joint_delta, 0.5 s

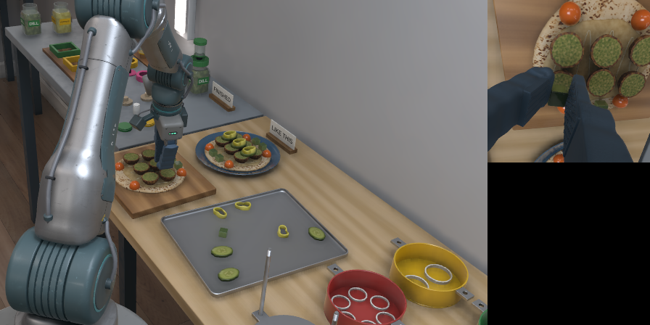R joints -28 30 104 9 37 52, 531 293 91, 10 16 -98, 51 84 19, 16. Torso joints 167. Base. Camera -392 -594 868, 70 50 -52, 62 -78 9

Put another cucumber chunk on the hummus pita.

R406522488517492471497 B500500500
